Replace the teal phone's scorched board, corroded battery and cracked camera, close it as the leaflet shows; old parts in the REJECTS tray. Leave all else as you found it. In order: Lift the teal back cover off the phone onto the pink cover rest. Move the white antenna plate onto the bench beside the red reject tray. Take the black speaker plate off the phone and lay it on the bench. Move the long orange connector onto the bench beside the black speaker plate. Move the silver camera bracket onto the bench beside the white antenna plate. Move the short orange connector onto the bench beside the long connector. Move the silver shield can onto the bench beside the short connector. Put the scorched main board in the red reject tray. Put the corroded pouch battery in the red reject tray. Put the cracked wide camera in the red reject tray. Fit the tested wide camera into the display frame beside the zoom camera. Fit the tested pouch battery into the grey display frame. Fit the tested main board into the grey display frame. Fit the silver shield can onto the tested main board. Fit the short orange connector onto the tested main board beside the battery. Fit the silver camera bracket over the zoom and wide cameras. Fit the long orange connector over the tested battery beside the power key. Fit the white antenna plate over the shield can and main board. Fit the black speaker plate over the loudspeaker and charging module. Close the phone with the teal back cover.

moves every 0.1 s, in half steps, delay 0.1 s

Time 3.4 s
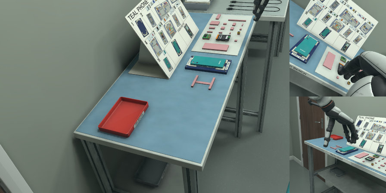C539 R612635519500600500415500553136t521485675i530648677m506649678r482650673l460647646e687563413

hold
B505498503
B516495510
B531490518
B544487525
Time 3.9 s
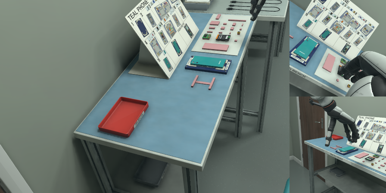C539 R605634521499600501414499551136t521484675i530648677m506649678r482650673l460647646e683563418

B550485529
B547486528
R502498499 B540487524
B527491516
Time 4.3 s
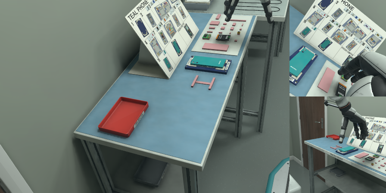C539 R582635530500600500410500543136t521484675i530648677m506649678r482650673l460647646e669563433

B513496508
hold
hold
hold
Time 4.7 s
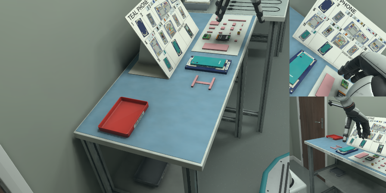C539 R578635530500600500409500542136t521484675i530648677m506649678r482650673l460647646e666563435

hold
hold
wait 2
Ri499500500m500493500r500499500
Ri496500500m500459494r500474501l501492504
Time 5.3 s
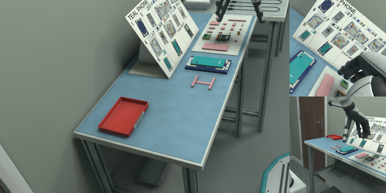C539 R578635531500600500409500542136t521484675i530648677m506649678r482650673l460647646e666563435

Ri493500500m501424465r501432485l504456509
Ri493500499m503427439r503412443l509416484
Rm504457437r503439428l509419444
Rm503487462r502475444l507456432
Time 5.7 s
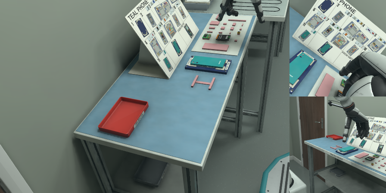C539 R578635531500600500409500542101t521484675i523646677m508568631r484566638l465578646e666563435

Rm500497486r501497478l502491459
Rm500499496r501499496l500502485
Rt500502500i500499500r500501493l500501495
R496500500500504500500t500507501i500494500r500501494
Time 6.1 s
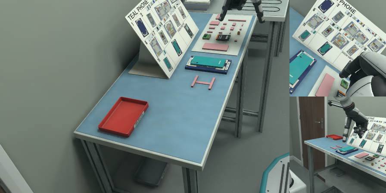C539 R578635531500600500409500542097t521484675i522643678m509562606r486556600l470555588e666563435

R490498498501510502500t500512501i500491500
R483498497499518503500t500516501i500492499
R478498495499526503500t500514500i500491499
R472498491500532504500t500513500i500489500
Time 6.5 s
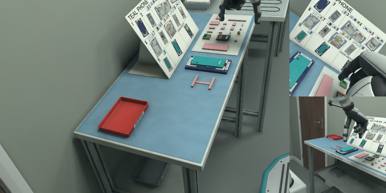C539 R575635530499600500414499551076t522499677i522632678m509562606r486557594l470555585e668564435

R469496490500534504500t500512500i500488500
R467496490500534504500t500513500i500488500
R465498489502536505500t500511500i500489497
R465498489502536505500t500510496i500488489
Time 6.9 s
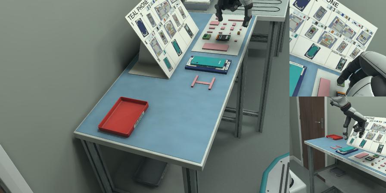C539 R568634528495600499431497572053t522515677i522617678m509562606r486557594l470555585e670564435

R466496487500536504500t500509491i501488482
R466498487498536505500t501510483i502489482
R466498487498536505500t501507485i501497491
R466498487500536504500t500503492i500497496
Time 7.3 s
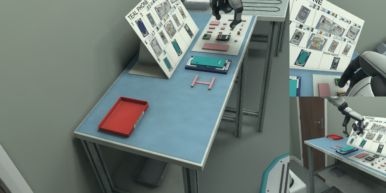C539 R560634525491600501453495588032t523528664i523601658m509562606r486557594l470555585e669563439

R465498485499536503500t500505494i499502501
R466498482497536503500t501509494i500496499m500500498r500500498l501500499
R466500482498536505500t500500498i500500499m500499500r500500499l501500500
R466500482497536503500t500499501i500498499m500499500
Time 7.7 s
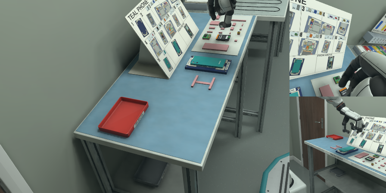C539 R553633522488599502480495598024t523536655i523600657m509562605r486557593l470555584e663562444

R466498482497536503500t500498500m500500501r500500501l500500501
R466498482497534503500
R467500480497534503500
R467500480497536503500
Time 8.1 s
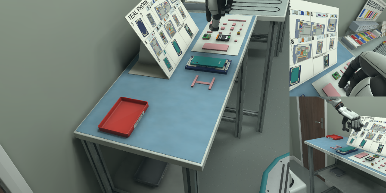C539 R545633518486599504507497600025t523534655i523599657m509562605r486557594l470555585e652563449

R467500480497536503500
R470500481496532502500
R475500483496528502500
R481500487496522502500
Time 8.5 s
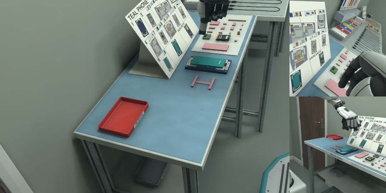C539 R538633514485599507533499594025t523534655i523599657m509562605r486557594l470555585e640564451

R487500490498514501500
R496500495498506501500
hold
hold
